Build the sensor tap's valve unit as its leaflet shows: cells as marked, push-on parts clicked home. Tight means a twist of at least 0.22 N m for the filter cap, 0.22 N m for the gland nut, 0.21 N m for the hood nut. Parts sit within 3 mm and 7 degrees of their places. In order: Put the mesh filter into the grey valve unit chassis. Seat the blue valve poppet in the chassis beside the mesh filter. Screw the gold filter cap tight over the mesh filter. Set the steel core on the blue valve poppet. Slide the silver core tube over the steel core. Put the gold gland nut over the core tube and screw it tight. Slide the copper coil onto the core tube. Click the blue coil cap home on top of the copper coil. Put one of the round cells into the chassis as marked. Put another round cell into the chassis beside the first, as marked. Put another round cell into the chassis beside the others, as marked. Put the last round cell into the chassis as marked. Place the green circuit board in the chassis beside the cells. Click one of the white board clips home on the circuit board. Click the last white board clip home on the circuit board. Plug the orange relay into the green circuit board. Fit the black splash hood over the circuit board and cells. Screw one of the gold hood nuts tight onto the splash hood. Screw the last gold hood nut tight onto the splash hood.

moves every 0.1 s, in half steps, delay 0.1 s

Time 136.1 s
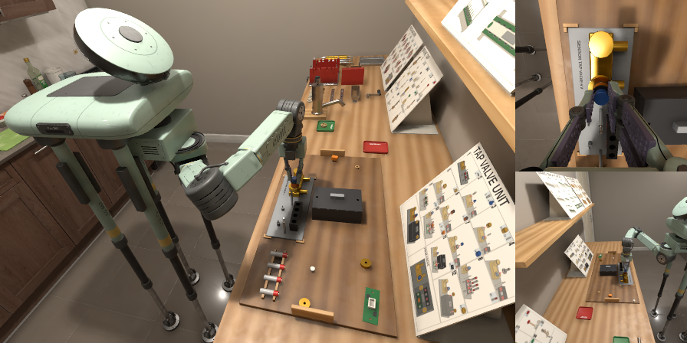C537 R512659444500600500596500473019e460608371

R500506500
R500508500
R500512500
R500516500
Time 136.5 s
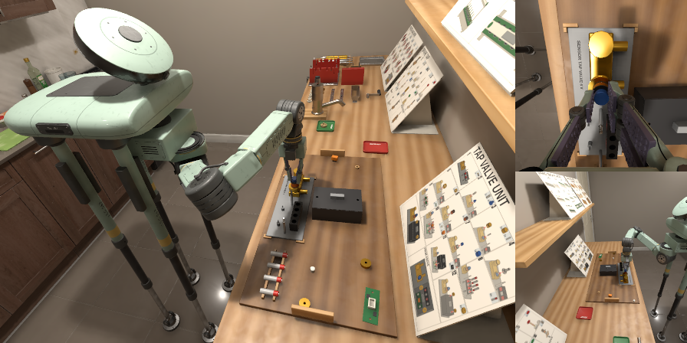C537 R512659444500600500596500473019e460608371

R500518500
R502520500
hold
R502518500
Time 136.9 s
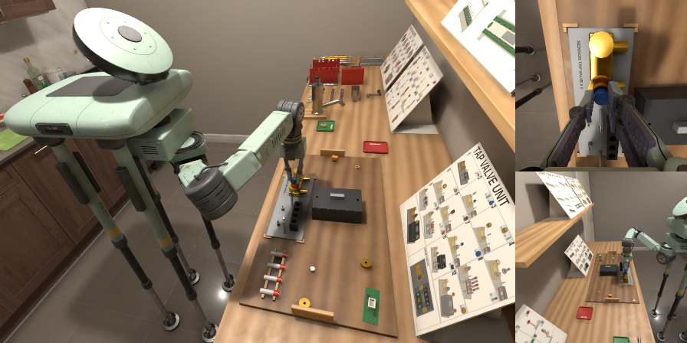C537 R512659444500600500596500473019e460608371

R500512500
R500508500
R500504500
R500500500
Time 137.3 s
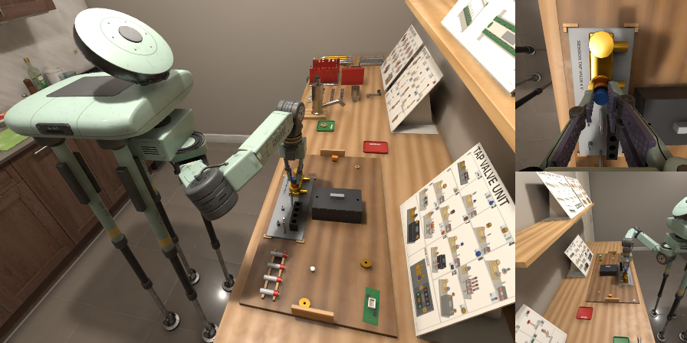C537 R512659444500600500596500473019e460608371

hold
hold
R500500500500500500510
hold
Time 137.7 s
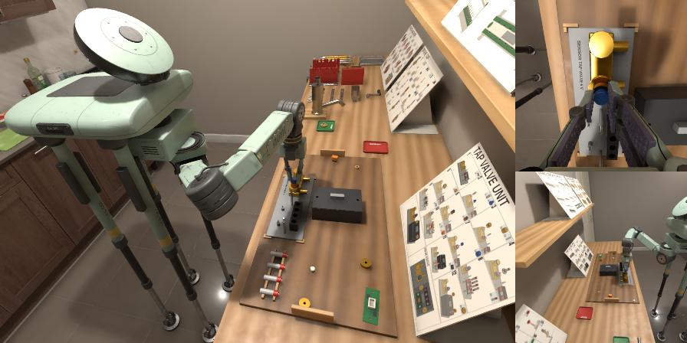C537 R512659444500600500596500473020e460608371

hold
hold
R500494498500502500500
R499474494500504498500
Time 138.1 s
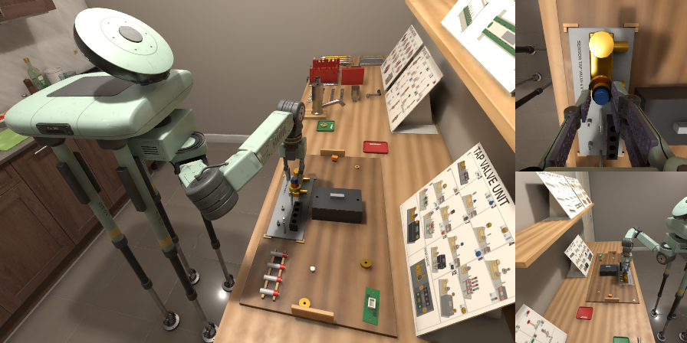C537 R512659443500600500596500472029e460608371

R495460477497514497492
R484466436496536493500
R471484396494556489500
R464492371493568487500
